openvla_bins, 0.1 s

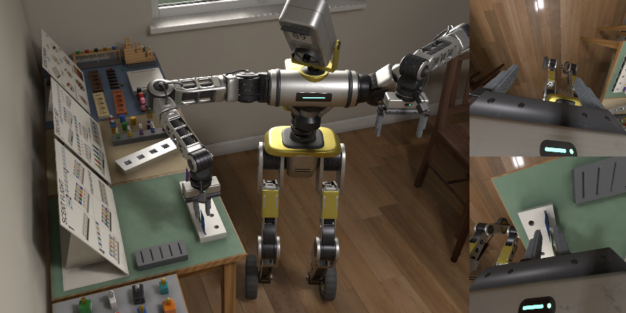R -104 179 1626, 0 80 60, -95 18 -25, 24. L 478 -71 1480, 0 80 60, -100 -2 2, 110. Base. Camera 2015, 0 -80 -60

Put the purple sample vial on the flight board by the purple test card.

120 120 127 128 137 134 56 128 128 128 128 128 128 255 128 128 128
